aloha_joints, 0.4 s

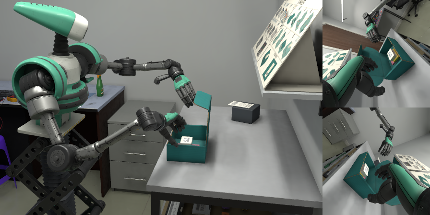R joints 32 24 -2 99 80 -81 -80, 550 -153 115, 50 35 -80, -7 93 36, 62, tips 15 8 125, 21 85 126, 4 85 125, -12 86 122, -28 88 109. L joints 67 60 -57 103 102 -46 -66, 566 147 156, 54 -17 -82, -3 97 -23, 63, tips 15 -8 124, 21 -85 125, 4 -86 126, -12 -86 122, -28 -88 109. Torso joints 257. Base. Camera 721 -1409 636, -17 94 -30, 98 18 -1
[1.169, 1.045, -0.988, 1.799, 1.778, -0.800, -1.153, 0.65, 0.015, -0.008, 0.124, 0.021, -0.085, 0.125, 0.004, -0.086, 0.126, -0.012, -0.086, 0.122, -0.028, -0.088, 0.109, 0.552, 0.415, -0.034, 1.726, 1.394, -1.420, -1.401, 0.64, 0.015, 0.008, 0.125, 0.021, 0.085, 0.126, 0.004, 0.085, 0.125, -0.012, 0.086, 0.122, -0.028, 0.088, 0.109, 0.257, 0.000, 0.000, 0.000]

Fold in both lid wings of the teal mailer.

[1.037, 1.041, -0.900, 1.769, 1.985, -0.794, -1.829, 0.65, 0.015, -0.008, 0.124, 0.021, -0.085, 0.125, 0.004, -0.086, 0.126, -0.012, -0.086, 0.122, -0.028, -0.088, 0.109, 0.589, 0.443, -0.059, 1.734, 1.412, -1.409, -1.820, 0.65, 0.015, 0.008, 0.125, 0.021, 0.085, 0.125, 0.004, 0.085, 0.125, -0.012, 0.086, 0.122, -0.028, 0.088, 0.110, 0.256, 0.000, 0.000, 0.000]
